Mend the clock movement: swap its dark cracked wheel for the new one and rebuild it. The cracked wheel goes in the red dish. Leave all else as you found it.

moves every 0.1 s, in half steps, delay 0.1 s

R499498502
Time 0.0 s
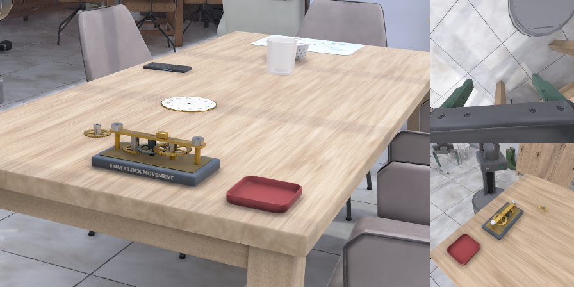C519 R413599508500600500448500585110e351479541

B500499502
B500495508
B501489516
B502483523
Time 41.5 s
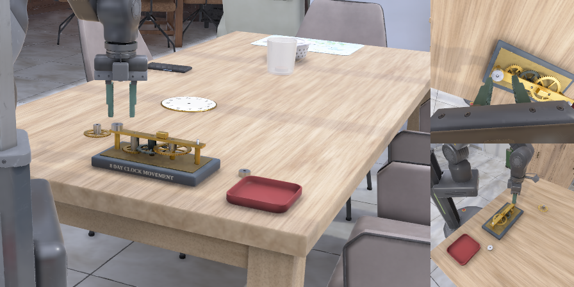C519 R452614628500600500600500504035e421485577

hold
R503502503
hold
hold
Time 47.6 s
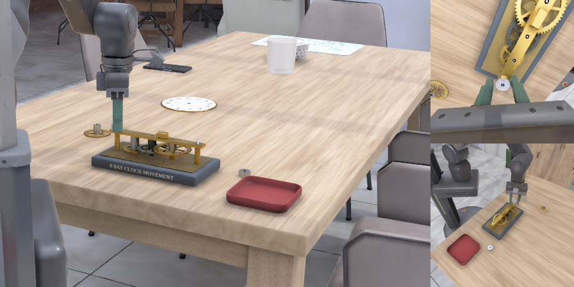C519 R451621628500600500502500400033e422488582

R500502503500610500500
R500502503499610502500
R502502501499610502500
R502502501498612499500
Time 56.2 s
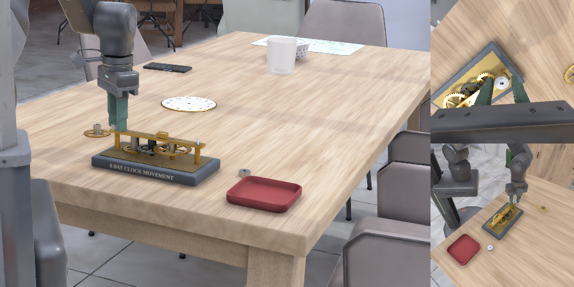C519 R451621628500600500456500590033e422488582

R502502501500610500500
R500502503500612500500
R500502503500612500500
R500502503500610500500
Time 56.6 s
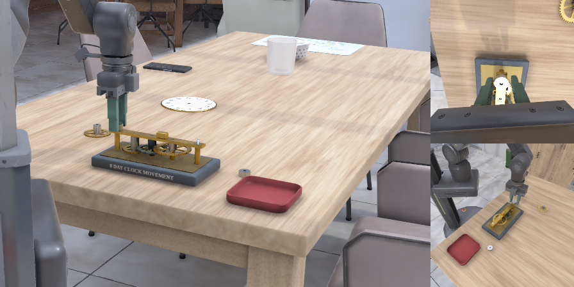C519 R451621628500600500537500593033e422488582

R502502501500610500500
R502502501500610500500
R502502501500610500500
R502502501500604500500
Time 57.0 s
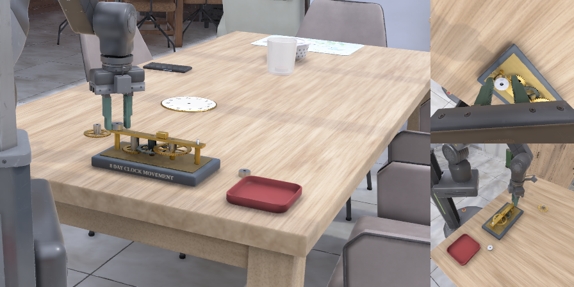C519 R451621628500600500593500536033e422488582

R500502503500566500500
R500502503500524500500
hold
R503502503500500500487
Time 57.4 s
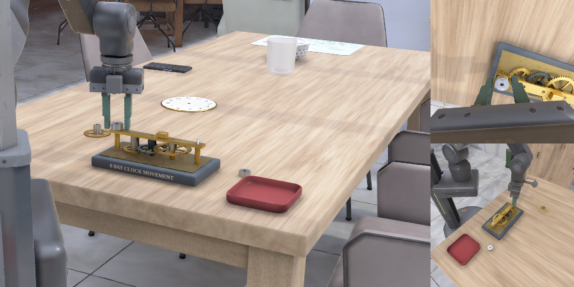C519 R451621628500600500600500497033e422488582

hold
hold
hold
R503502503500492500500
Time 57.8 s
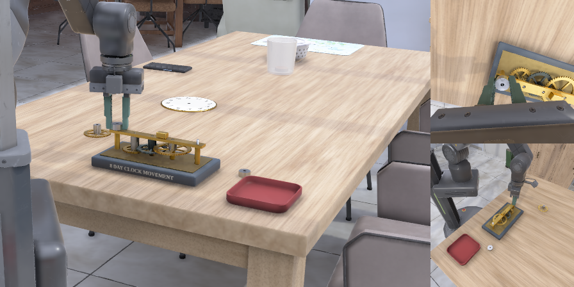C519 R450621628500600500600500497025e422488582

R502502501500452500495
R503502503500412500500
R503502503500392500500
R503502503500388500500
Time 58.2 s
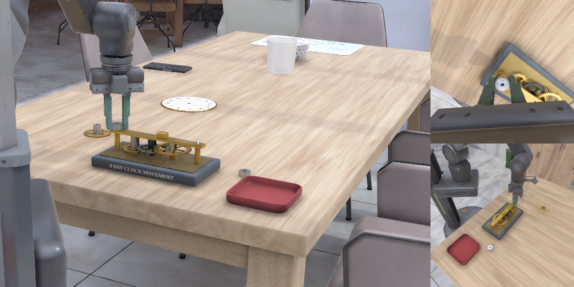C519 R450621628500600500592500539025e422488582

R503502503500388500500
R504502501500388500500
R506502502500386500500
R505502504500386500500
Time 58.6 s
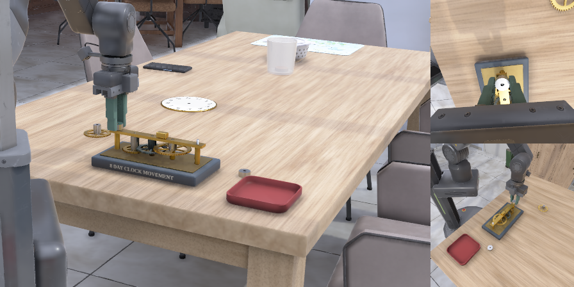C519 R450621628500600500533500594025e422488582

R505502504500388500500
R505502504500388500500
R506502505501388498500
R506502505501388498500
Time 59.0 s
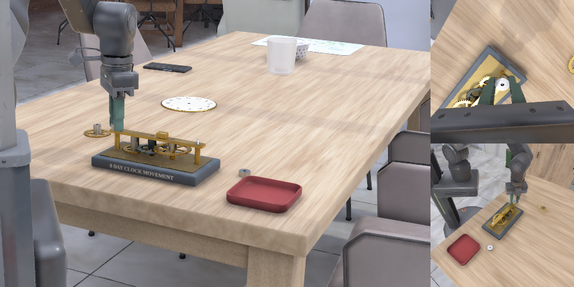C519 R450621628499600500453500588025e422488582

R506502505501386498500
R505502507501386498500
R505502507501388498500
R505502507501388498500
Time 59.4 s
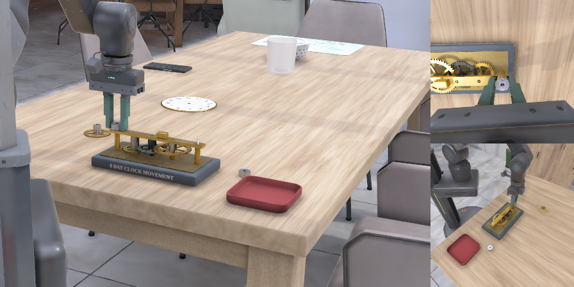C519 R450621627500600499403500524025e422488582

R503502505500386500500
R502502507502386501500
R502502507502388501500
R502502507502388501500
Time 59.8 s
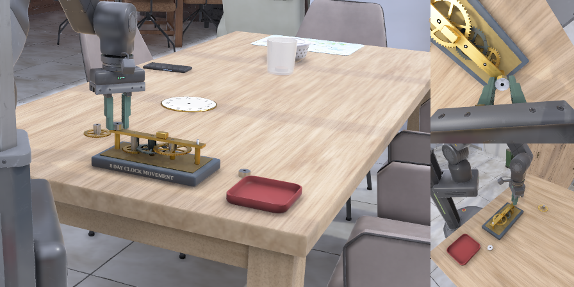C519 R451621627500600499417499445025e422488582

R502502507502388501500
R500502506502388501500
R500502506500386500500
R502502504500386500500
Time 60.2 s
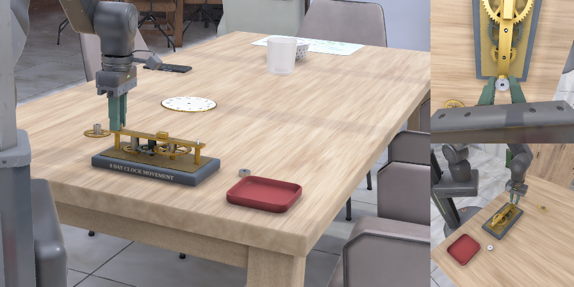C519 R451620628500600499484499401025e422488582

R502502504502388501500
R502502504502388501500
R500502503500388500500
R500502503500396500510
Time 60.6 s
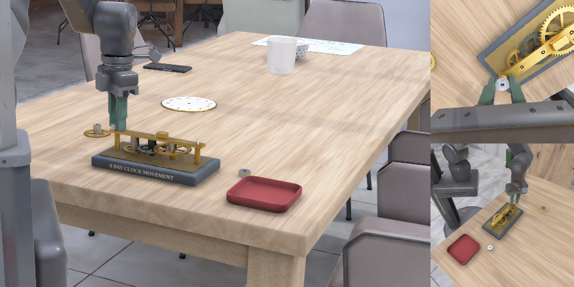C519 R451620628500600500563499422025e422488582

R500502503502436501508
R502502501502478501500
R502502501500496500500
hold
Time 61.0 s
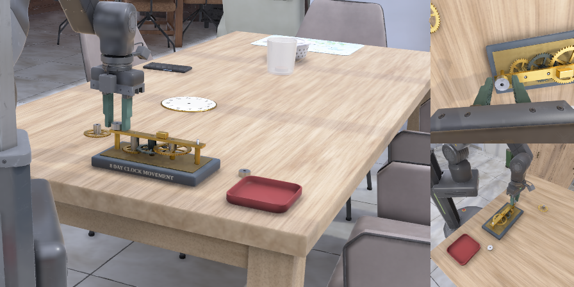C519 R451620628500600500588500453035e422488581

R500502503
hold
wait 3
R502502501500546500500
R502502501500592500500
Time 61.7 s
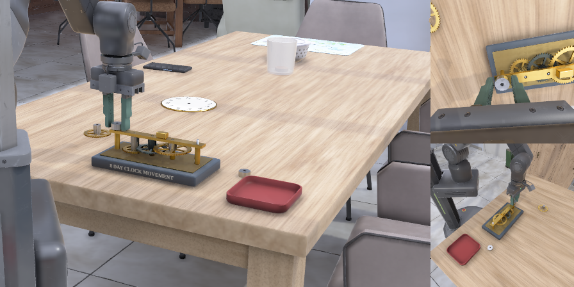C519 R451620628500600500586500449033e422488582

R500502503500610500500
R500502503500610500500
R500502503500610500500
R502502501500612500500
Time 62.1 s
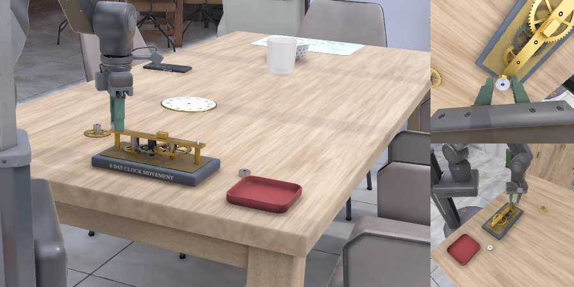C519 R451620628500600500523500403033e422488582

R503502503499612502500
R503502503499610502500
R500502503500610500500
R499502502500612500500
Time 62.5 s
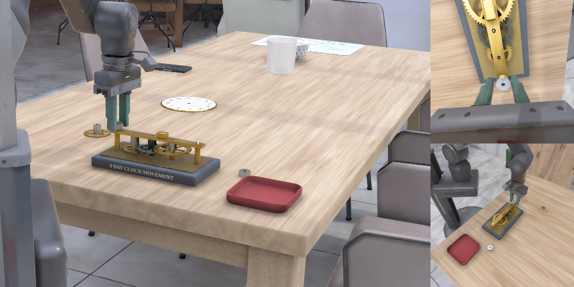C519 R451620628500600500443500418033e422488582

R502502501500612500500
R503502503500610500500
R500502503500610500500
R500502503499610502500
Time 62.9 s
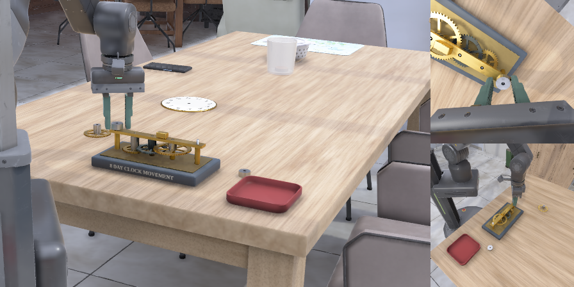C519 R451620628500600500401500486033e422488581

R502502501499612502500
R502502501500612500500
R502502501500610500500
R500502503500610500500
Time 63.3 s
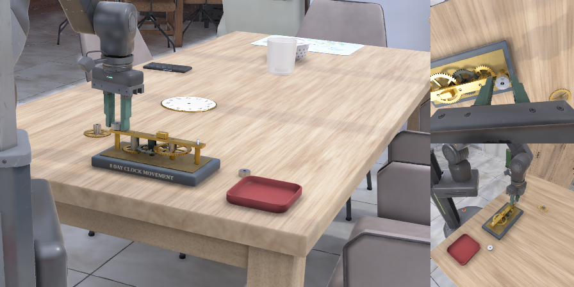C519 R451620628500600500423500564033e422488581

R500502503500612500500
R500502503500610500500
R502500501500610500500
R502502501500612500500
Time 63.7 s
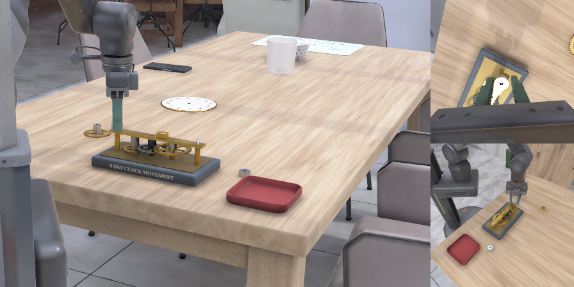C519 R451620628500600500495500600033e422488581

R502502501500612500500
R502502504500610500500
R502502504500610500500
R502502501500610500500
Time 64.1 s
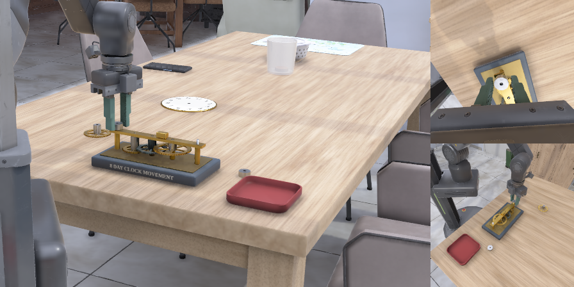C519 R451620628501600500571499571033e422488581

R502502501500612500500
R502502501500604500500
R500502503500564500500
R500502503500524500500
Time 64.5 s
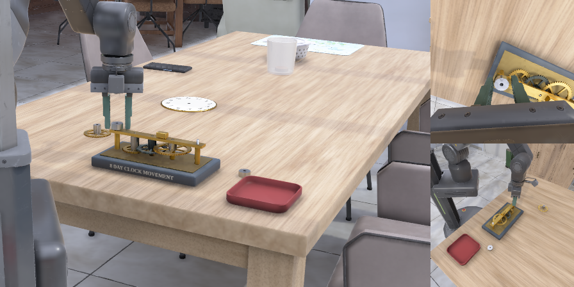C519 R451620628500600500600500502033e422488582

hold
R502502501500500500487
hold
hold
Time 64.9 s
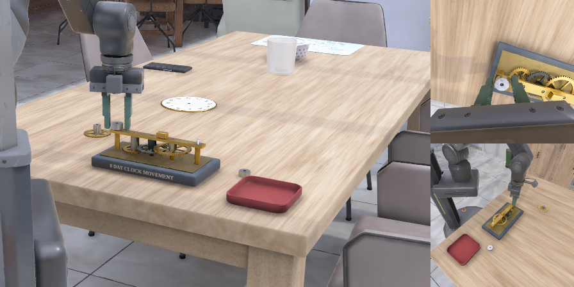C519 R451620628501600500600499497033e422488582

hold
hold
hold
R503502503500492500494
R503502503500452500500
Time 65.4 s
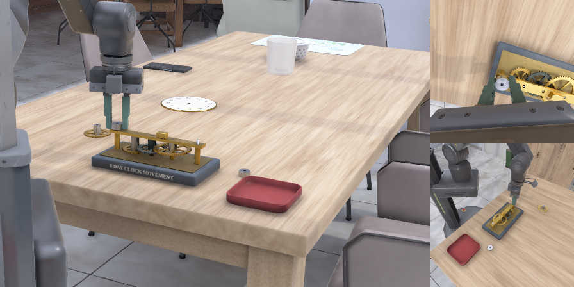C519 R450620628500600500600500498025e422488582

R503502503500412500500
R503502503500392500500
R503502503500388500500
R503502503500388500500
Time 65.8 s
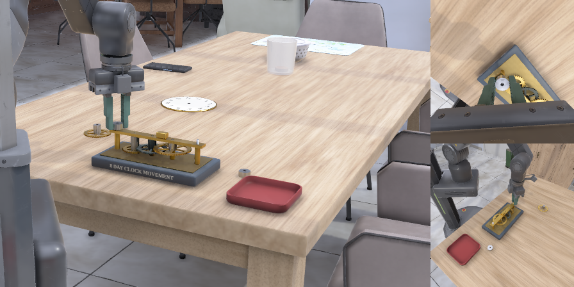C519 R450620628500600500582500558025e422488581

R503502503500388500500
R505502504500388500500
R505502504500388500500
R505502504500388500500
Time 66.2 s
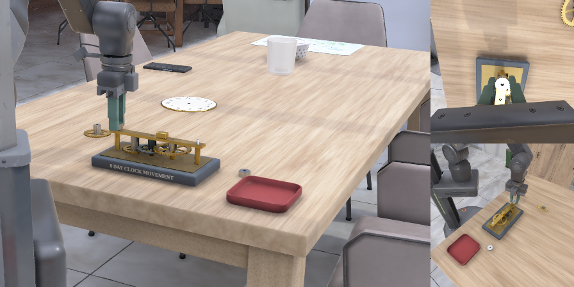C519 R450620628500600500513500599025e422488581

R505502504500386500500
R505502504500386500500
R505502504501388498500
R503502505501388498500
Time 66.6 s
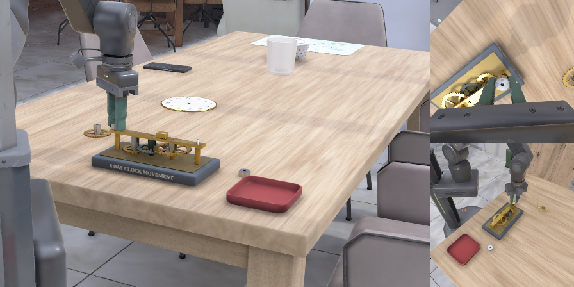C519 R450620628499600500435500576025e422488581

R503502505501388498500
R503502505501388498500
R503502505500386500500
R503502505500386500500
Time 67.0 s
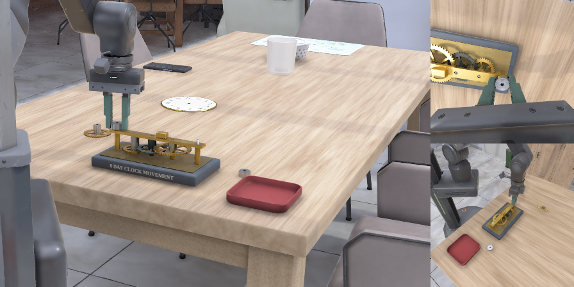C519 R450620627500600500400500504025e422488581

R503502505501388498500
R503502505503388500500
R503502505502388501500
R503502505500388500500
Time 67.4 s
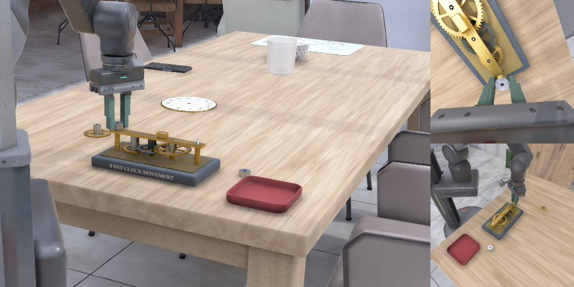C519 R451620628500600500430500429025e422488581

R502502504500386500500
R502502504500386500500
R502502504500388500500
R502502504500390500500
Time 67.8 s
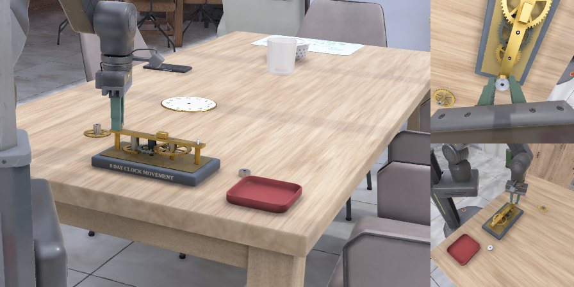C519 R451620628500600500506500400025e422488581

R502502504500388500500
R502502504500388500500
R502502504500396500510
R502502504500436500508
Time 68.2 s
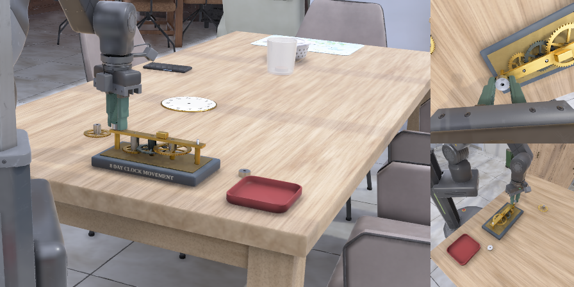C519 R451620628500600500577500437025e422488582

R503502503500476500500
hold
hold
R500502503500502500500
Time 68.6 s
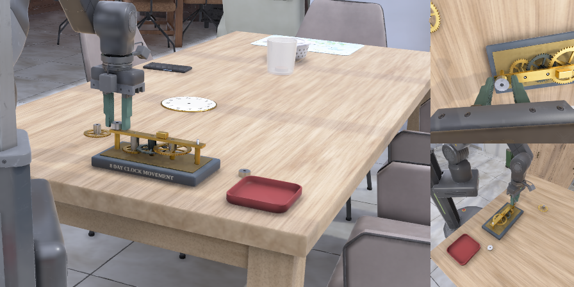C519 R451620628500600500588500453033e422488581

hold
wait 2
R502502501500542500500
R502502501500584500500
R502502501500600500500
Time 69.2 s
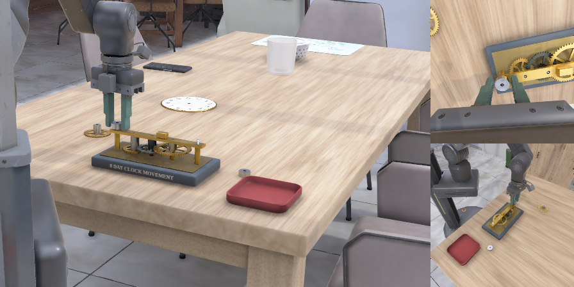C519 R451620628500600500582500442033e422488581

R500502503500600500500
R500502503500600500500
R502502501500600500500
R502502501499600502500
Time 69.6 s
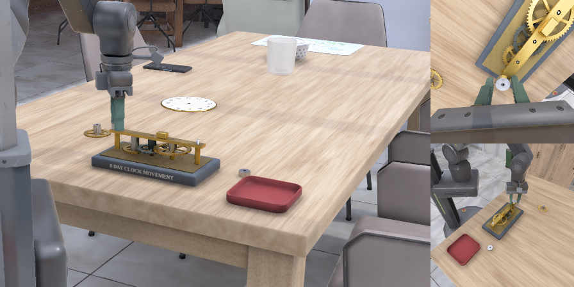C519 R451620628500600500521500402033e422488581

R502502501499600502500
R500502503500600500500
R500502503500600500500
R500502503500600500500
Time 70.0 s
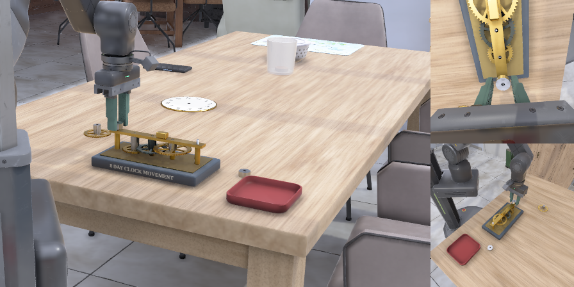C519 R451620628500600500448500414033e422488581

R502502501500594500500
R502502501500560500500
hold
hold
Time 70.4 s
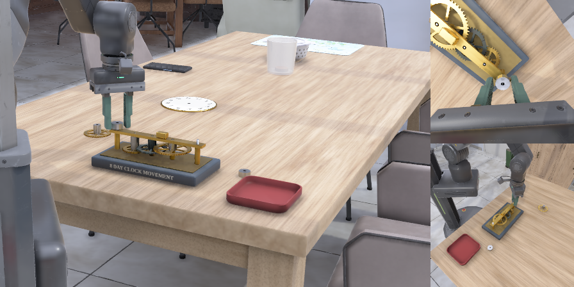C519 R451620628500600500408500461033e422488581

R500502503499500502487
hold
hold
hold
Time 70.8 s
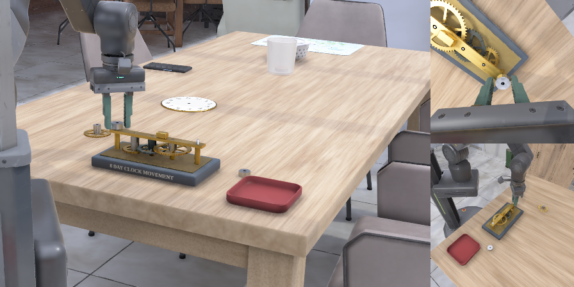C519 R450620628499600500407499463025e422488581

hold
R503502503501500498494
hold
hold
R503500503498458499500
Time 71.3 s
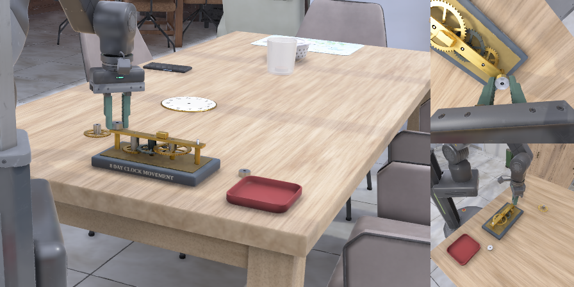C519 R450620628500600500407500462025e422488581

R503500503498416499500
R503500503500400500500
R503500503500398500500
R505500504500398500500
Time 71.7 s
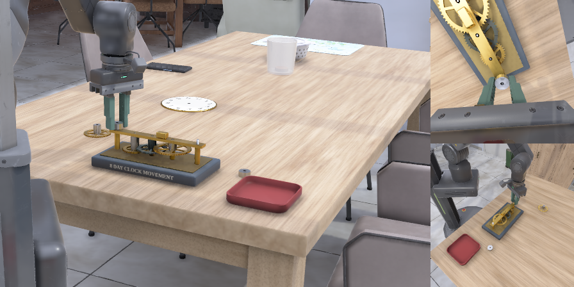C519 R450620628500600500435499424025e422488581

R505500504500398500500
R505498504501398498500
R505498504501398498500
R505498504500398500500
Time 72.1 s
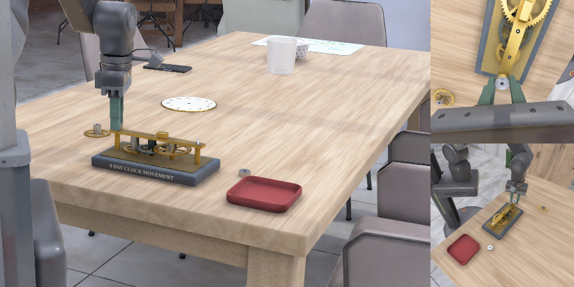C519 R450620628500600500505500400025e422488581

R505498504500398500500
R505498504501398498500
R503498505501404498500
R503498505500440500500
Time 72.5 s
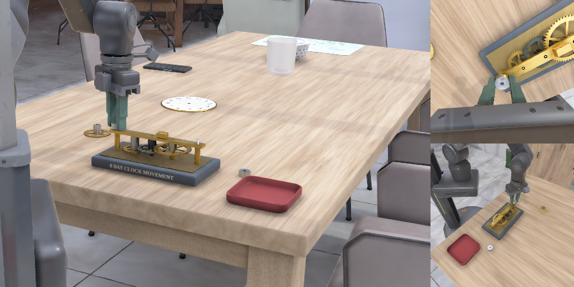C519 R450620628500600499572500431025e422488581

R503500505500478500500
hold
R503500505503498500500
hold
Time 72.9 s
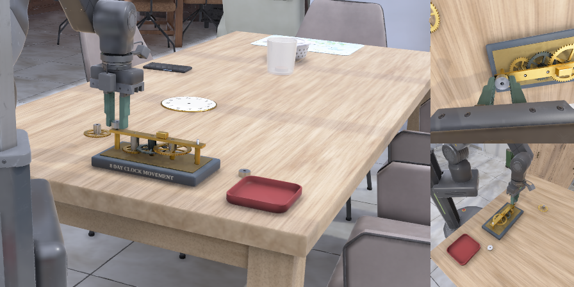C519 R450620628500600499588500452025e422488581

hold
R503496505
R502488507500506500500
R493478517500532500500
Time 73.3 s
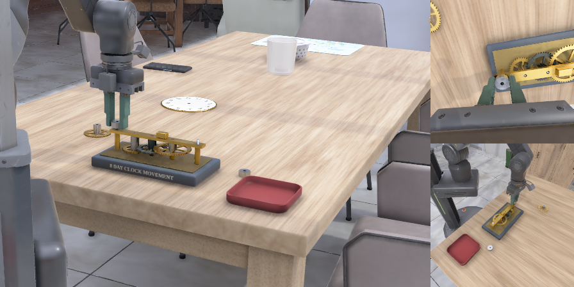C519 R450619628500600500588500453025e422488581

R482472532501564498500
R472484544500584500500
R464500553500594500500
R462518555500600500500
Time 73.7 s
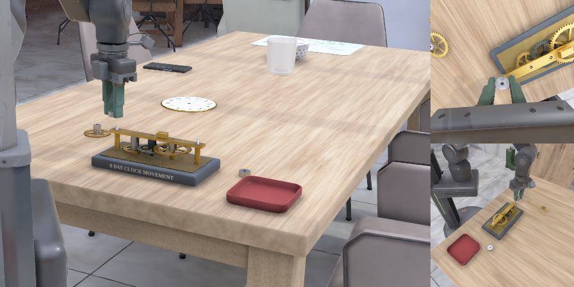C519 R447615633500600500562500421025e419487580

R464528551500600500500
R469544545499600502500
R476554540500600500500
R482562530500600500500
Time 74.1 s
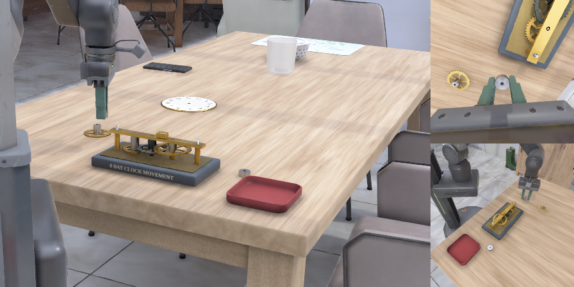C519 R439620644500600500492500400025e415492589

R487564521502598501500
R492562512502592501500
R496556507500578500500
R499542504500546500500
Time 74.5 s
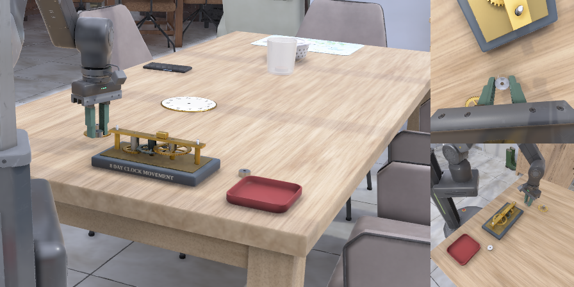C519 R436634649500600500428500430025e414501599

R500526503500516500510
R502512501
hold
hold
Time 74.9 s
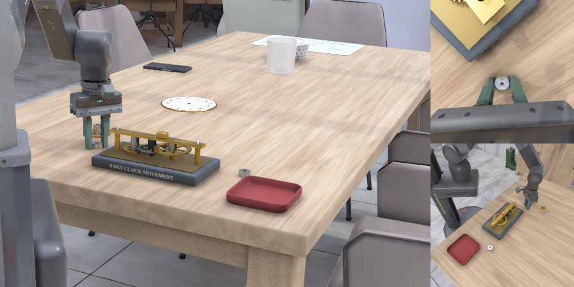C519 R435639649500600500415500447035e415505602

hold
hold
R502490501
R504474501500506500495
R508446497500542500500
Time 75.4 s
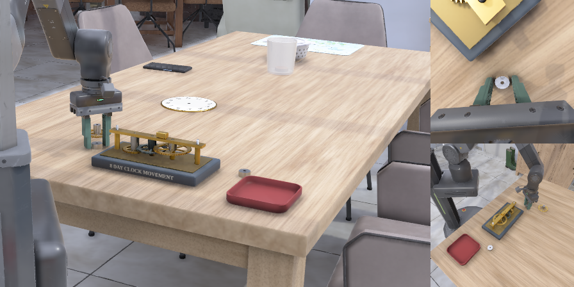C519 R436638649500600500415500447035e415504602

R514426491500580500500
R527420481500598500500
R541428472499602502500
R553440461499602502500
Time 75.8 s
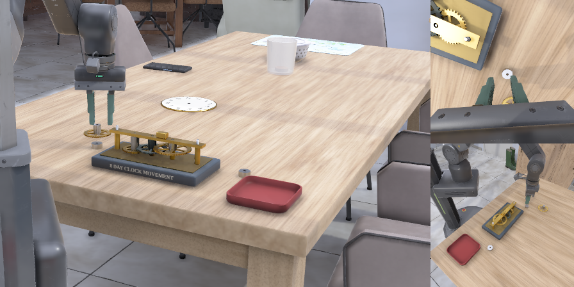C519 R440622646500600501400500503030e415495592

R561452455499602502500
R566464452500602500500
R570474447498602499500
R572484446497604500500
